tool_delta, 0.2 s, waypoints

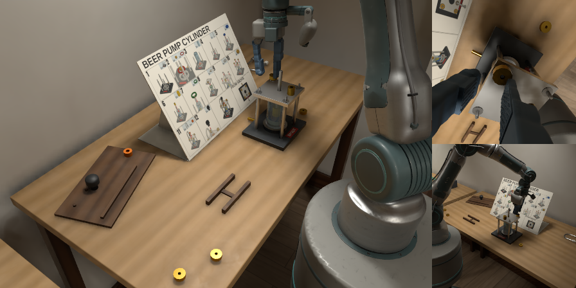R 168 520 984, 5 98 -19, 92 -13 -37, 31. Base. Camera 695, 0 62 78, 100 0 0

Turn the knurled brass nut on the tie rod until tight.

R493489506500499500500 B500501500
